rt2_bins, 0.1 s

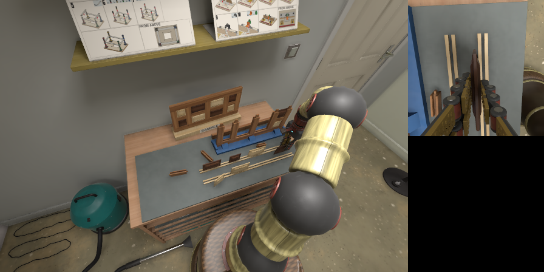R 404 -485 119, 0 -1 -100, -100 4 0, 13. Camera 46 157 945, 57 -22 -79, -36 -93 0

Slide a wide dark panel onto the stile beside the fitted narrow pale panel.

0 139 130 143 128 128 128 241
